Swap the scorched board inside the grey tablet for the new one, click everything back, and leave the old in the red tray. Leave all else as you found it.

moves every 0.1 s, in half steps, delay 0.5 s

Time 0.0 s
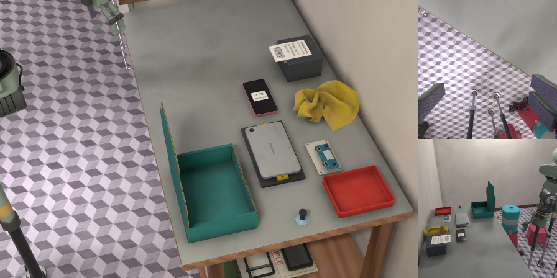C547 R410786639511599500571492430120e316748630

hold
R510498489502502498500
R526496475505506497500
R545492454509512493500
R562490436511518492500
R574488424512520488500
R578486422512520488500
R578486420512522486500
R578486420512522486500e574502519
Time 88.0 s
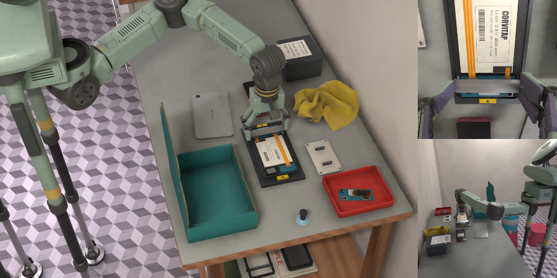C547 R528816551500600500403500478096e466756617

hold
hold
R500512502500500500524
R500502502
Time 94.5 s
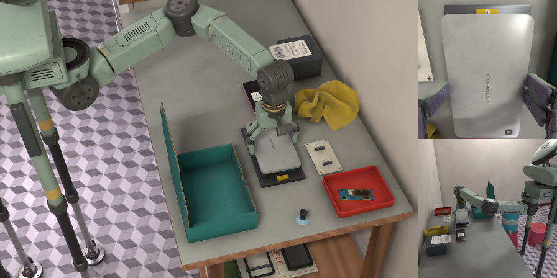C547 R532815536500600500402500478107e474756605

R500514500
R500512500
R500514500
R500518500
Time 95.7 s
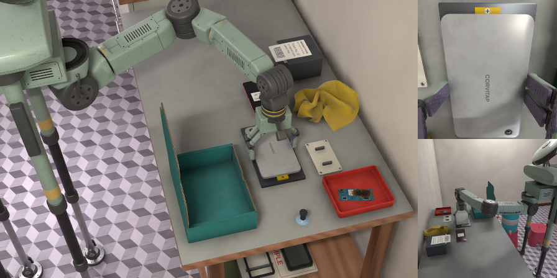C547 R532818535500600500403500477107e475757606

R500490500
R500482502
R500482500
R500478500498498500500
R498462500494492499500
R498448500486484496500
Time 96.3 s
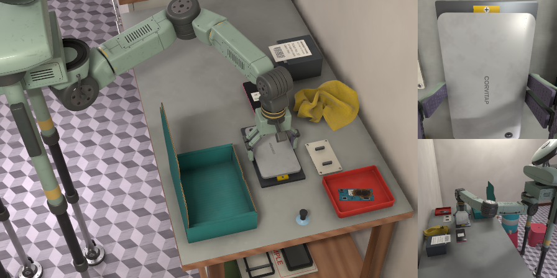C547 R532818535500600500403500477120e474757606

R496444499481476493500
R494446501477472493500
R492448501477472491500
R490448501477470489500
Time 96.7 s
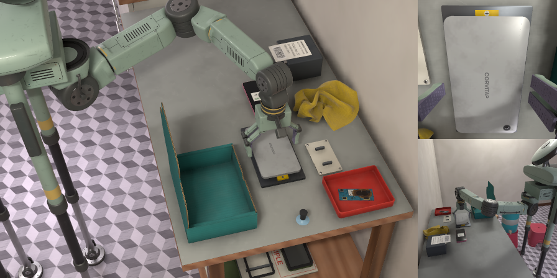C547 R531813535500600498403500475120e473755607

R484448502477470489500
R479454503478472487500
R473460504478472487500
R463468507480470485500
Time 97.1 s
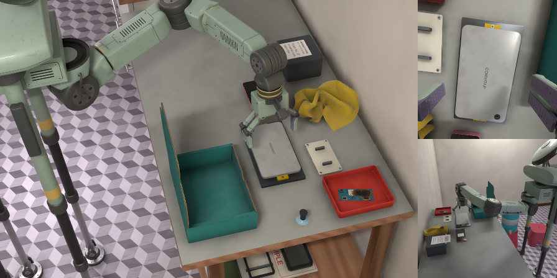C547 R530801535508598484409500458120e467752614

R456478508480470483500
R456488508482474483500e441508548
R471496504489484490500
R488500502
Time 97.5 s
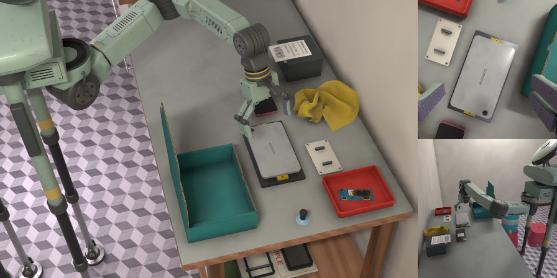C547 R526792536522593472421500439120e458750624

hold
hold
hold
hold
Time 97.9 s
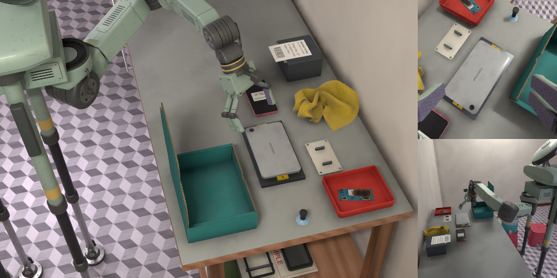C547 R518788537537587467433500426120e446751633

R502502500
hold
hold
hold
hold
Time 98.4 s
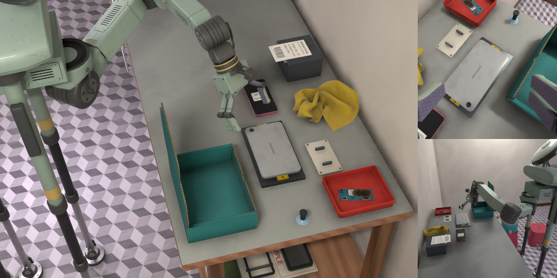C547 R518788537537587467433500425120e446751633

hold
hold
hold
hold
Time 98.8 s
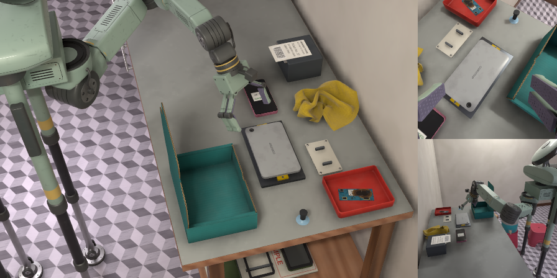C547 R518789538537587467433500425120e446751633

hold
hold
hold
hold
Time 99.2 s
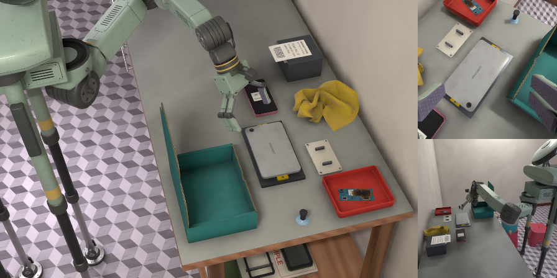C547 R518789538537587467433500425120e446751633

hold
hold
hold
hold
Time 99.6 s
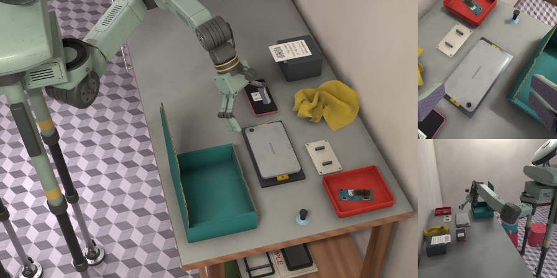C547 R518789538537587467433500425120e446751633

done
